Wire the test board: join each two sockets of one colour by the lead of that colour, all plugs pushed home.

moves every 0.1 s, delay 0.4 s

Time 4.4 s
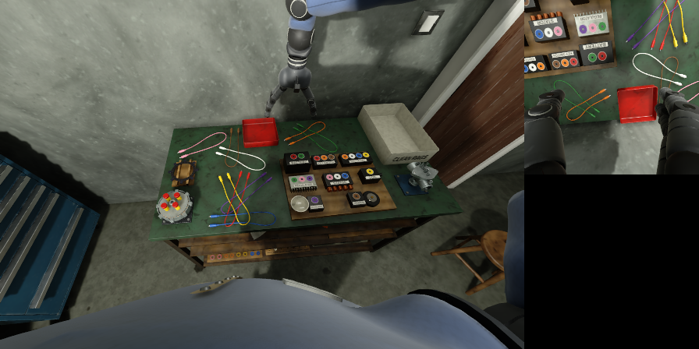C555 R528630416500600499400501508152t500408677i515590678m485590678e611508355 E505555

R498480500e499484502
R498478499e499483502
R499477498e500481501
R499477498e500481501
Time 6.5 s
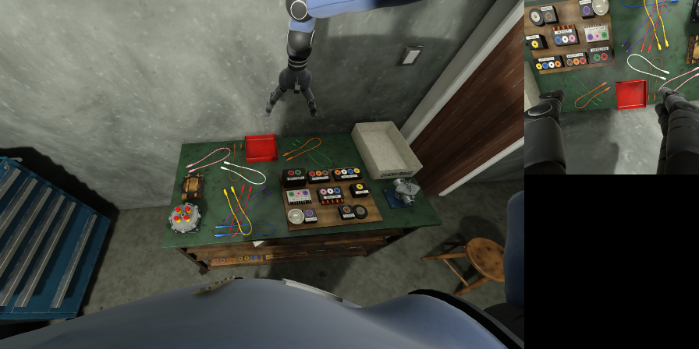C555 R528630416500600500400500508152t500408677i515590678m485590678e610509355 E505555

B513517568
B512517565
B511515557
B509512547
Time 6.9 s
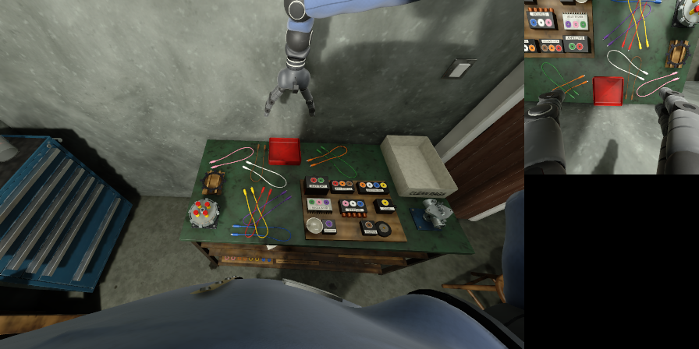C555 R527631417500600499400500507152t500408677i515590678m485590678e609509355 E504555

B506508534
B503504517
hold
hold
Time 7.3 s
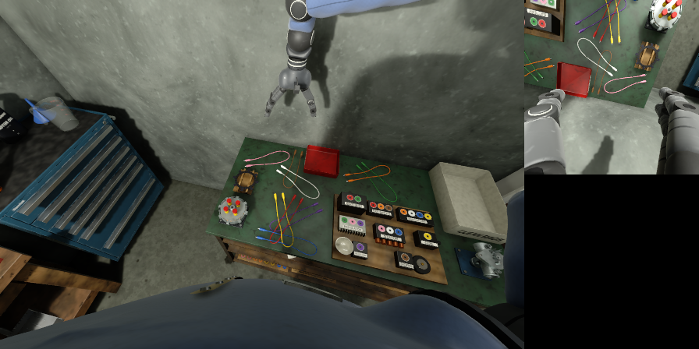C555 R528631415501600499400501508152t500408677i515590678m485590678e612509354 E505555

hold
hold
hold
hold
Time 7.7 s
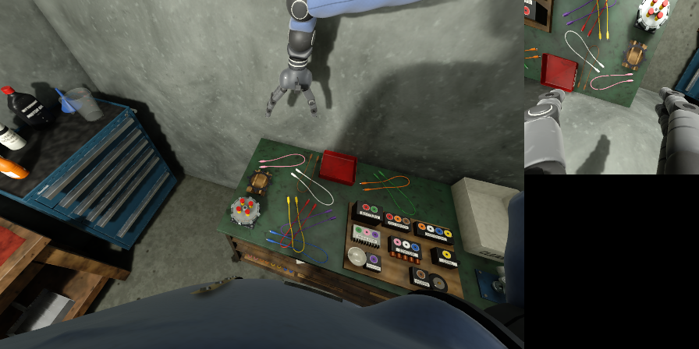C555 R529630415501600499400501508152t500408677i515590678m485590678e612509354 E505555

hold
hold
hold
hold
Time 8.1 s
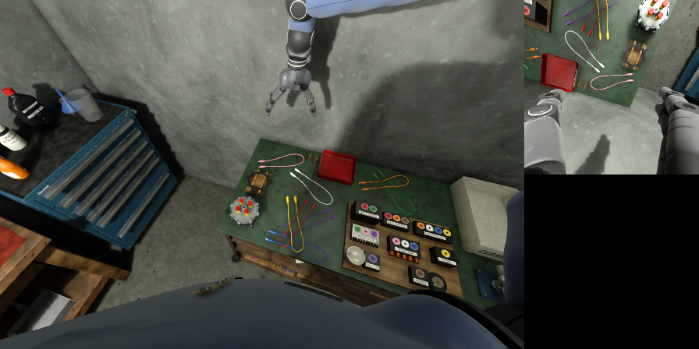C555 R528631416500600499400501508152t500408677i515590678m485590678e610509355 E505555

E490501
E466502
E432504
E402506
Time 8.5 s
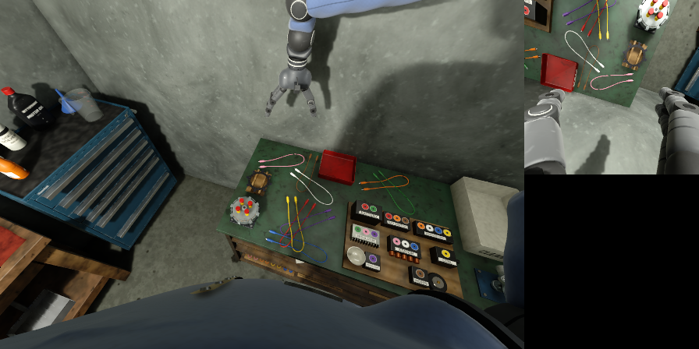C555 R528630416500600499400501508152t500408677i515590678m485590678e611509355 E505555

E383508
E381508
E396507
E427505
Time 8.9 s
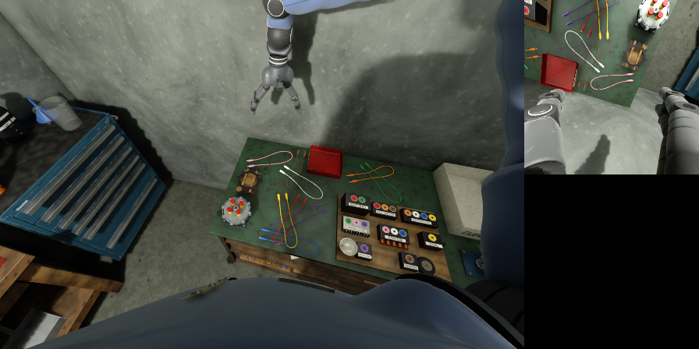C556 R505630418501600499400501495152t500408677i515590678m485590678e595509368 E497556

hold
hold
hold
hold
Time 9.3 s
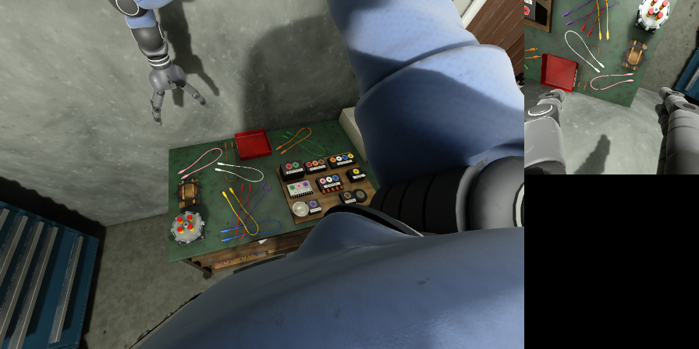C558 R415630398501600500415501448152t500408677i515590678m485590678e519508397 E469557

hold
hold
hold
R509506505500499500500t500508500i500492500m500492500
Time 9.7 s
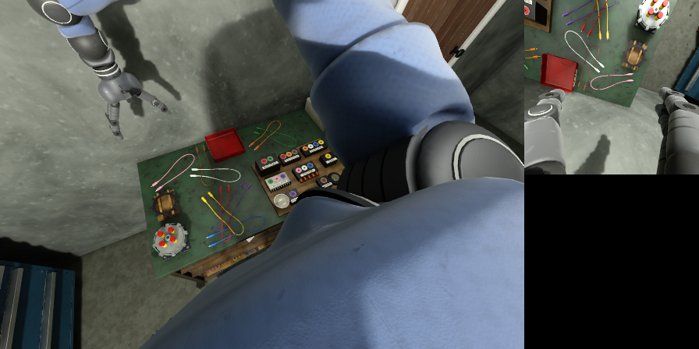C558 R394630384501600500423501436152t500408677i515590678m485590678e496508398 E461558

R519514514500498500500t500512500i500488500m500488500
R529521522500497500500t500511500i500489500m500489500
R536526527500497500500t500509499i500490499m500490499e530515514
R539528529500496500500t500507500i500489500m500489500e532515513
R538528529500495500500t500506500i500489500m500489500e532516512
R538529529501494500500t500506500i500488500m500488500e531516511
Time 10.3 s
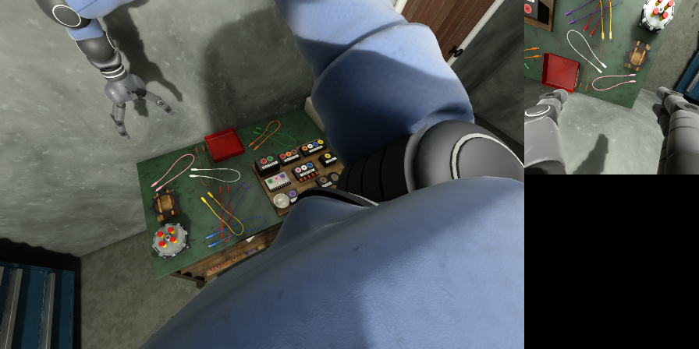C558 R396632387501600500424501435150t500413677i515585679m485585679e500510400 E461558

R538529529501494500500t500507500i500489500m500489500e532516510
R538528529501494500500t500507500i500489500m500489500e531517509
R539528530501493500500t500508500i500488500m500488500e531517508
R540528531500493500500t500508500i500488500m500488500e533522508
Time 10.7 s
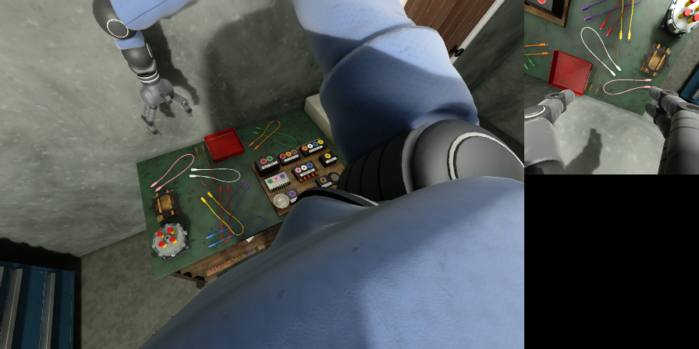C558 R414645401501600499428500430121t500426677i515569678m485569678e513516405 E461558

R539529530500493501500t500509499i500488496m500488496e535531508
R539529530501493500500t500509500i500488490m500488490e532528506
R539529530501493500500t500510499i500488484m500488484e529524504
R538528529501493500500t500509500i500489486m500489486e532531504
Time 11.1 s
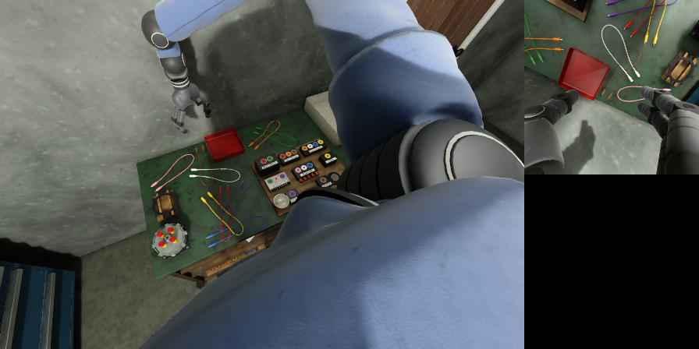C558 R431659415501600500436500423099t500434677i515556678m485556678e528523409 E461558

R539528529501494500500t500512493i500489491m500489491
R539528529501494500500t500512488i500489497m500489497
R538529529501494500500t500512484i500494499m500494499
R538529530501494500500t500512488i500495500m500495500e522528499
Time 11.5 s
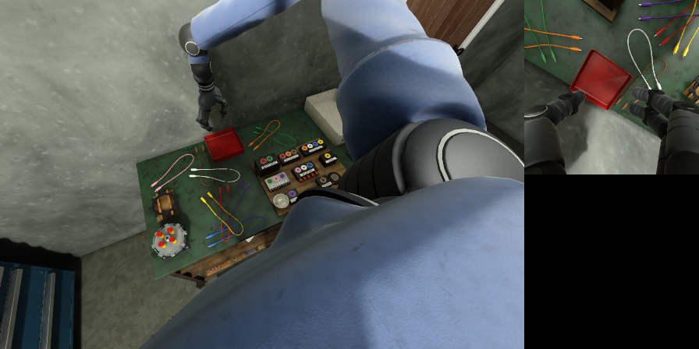C558 R445671427500600499444500417075t500443677i515541672m485541672e542533411 E461558

R538529529501494500500t500509494i500495500m500495500
R539532528501495500500t500507498
R535531528501495500500t500505500
R534534525501496500500t500505500
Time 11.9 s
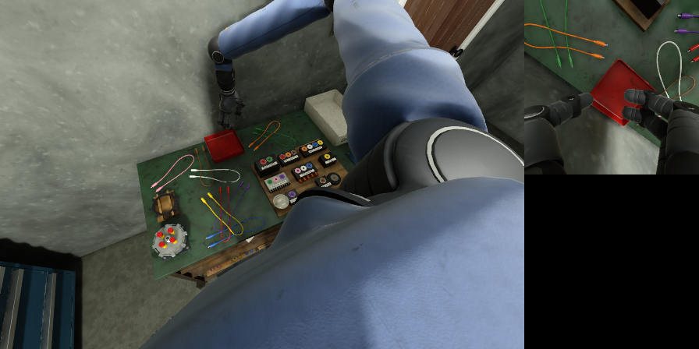C558 R465688443500600499453499412044t500461665i515527660m485527660e554545412 E461558

R528531522502497500500t500503499e507528497
R522524516t500507497i500496498m500496498
R516518511t500501500i500499500m500499500
R508509505t500505498i500495498m500495498
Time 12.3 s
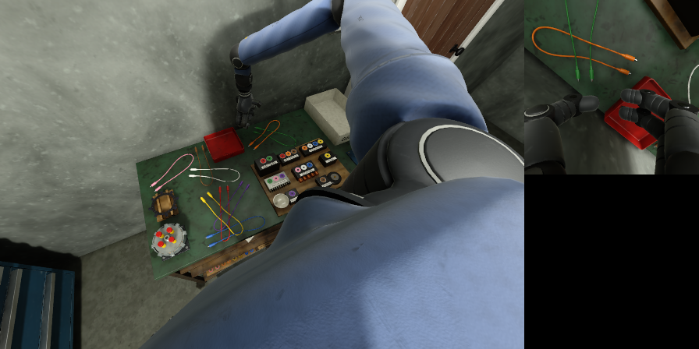C558 R481701456500600499461499408029t500471659i515522660m485522660e560553411 E461558

Rt500501502i500502501m500502501
Rt500501501
hold
R500498499500500500500
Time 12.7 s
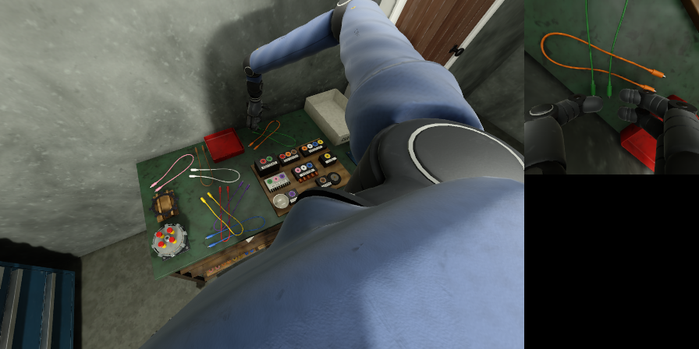C558 R491714464500600500464500407021t500476657i515520659m485520659e563562410 E461558

hold
hold
hold
hold
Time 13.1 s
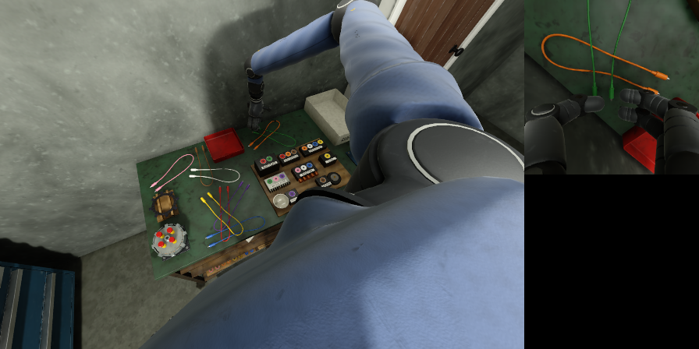C558 R492714465500600500464500407021t500477658i515521660m485521660e563563410 E461558

hold
R500497498
R499496497
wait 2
R500498498
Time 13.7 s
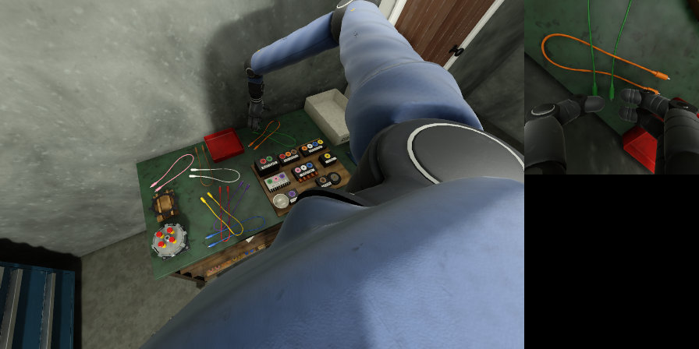C558 R492714465500600500464500407022t500477658i515522660m485522660e563563410 E461558

hold
R500500498
R501508498504499499500
R502518496508497497500
R503525495509497497500e498522498
R502528496508498498500e496528498
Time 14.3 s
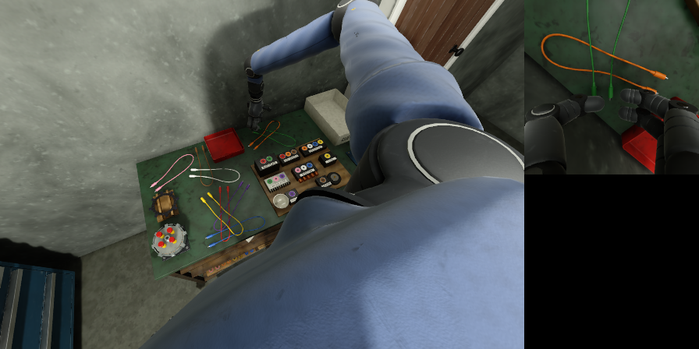C558 R492714464500600500464500407022t500477658i515522660m485522660e563562410 E461558

R502524497505499498500e493523498
R500518498
R500512498
R500507499
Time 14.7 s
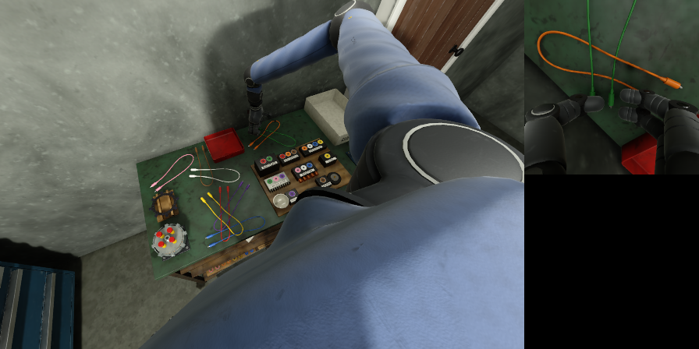C558 R493723464504599510467511406022t500477658i515522660m485522660e563567410 E461558

R500503499
hold
hold
R502499498i500502503
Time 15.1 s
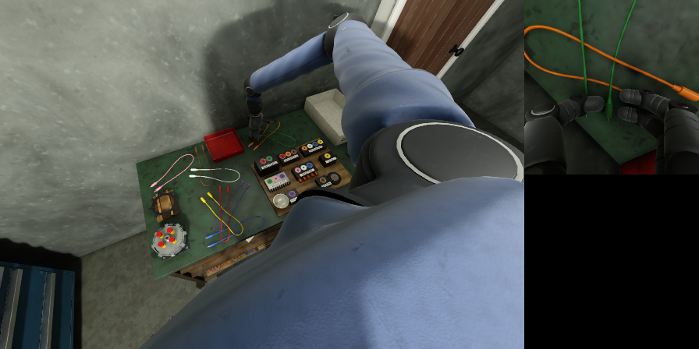C558 R493731464505599513468514406022t500477658i515521659m485522660e561573409 E461558

R503497497t500503500i500498502m500497500
R504500497t500502499i500501501m500499499
R503502498t500506497i500498499m500496498
R502502498t500501500i500500501m500499500
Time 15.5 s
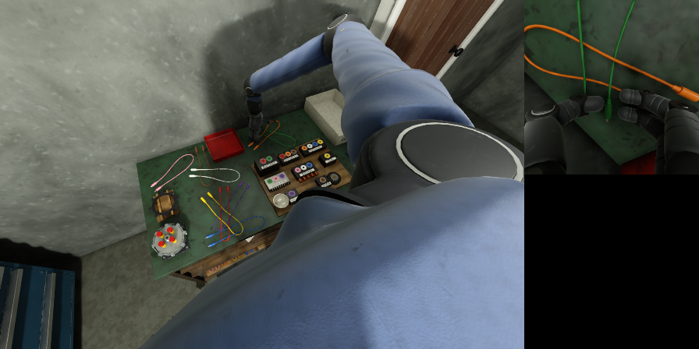C558 R493731464505599513468514406021t500477658i515521658m485521660e560574410 E461558

Rt500504498i500497500m500496499
Rt500500502i500500503m500498501
Rt500503502i500498503m500496501
Rm500497501
